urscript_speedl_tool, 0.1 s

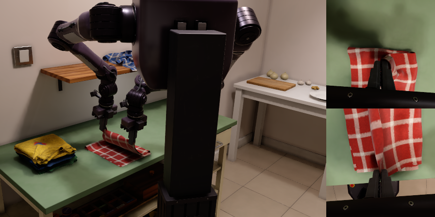R -111 618 1317, -9 99 9, 68 -1 73, 3. L -264 617 1456, -16 97 16, 68 -1 73, 2. Base. Camera 1492, 1 33 94, 100 -4 0

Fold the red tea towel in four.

speedl(in_tool([0.003, -0.031, 0.026, -0.05, 0.00, -0.01]), a=5) # right
rq_move(255) # right
speedl(in_tool([-0.011, -0.056, 0.021, -0.13, -0.08, 0.06]), a=5) # left
rq_move(255) # left
set_base([0.000, 0.000, 0.00])
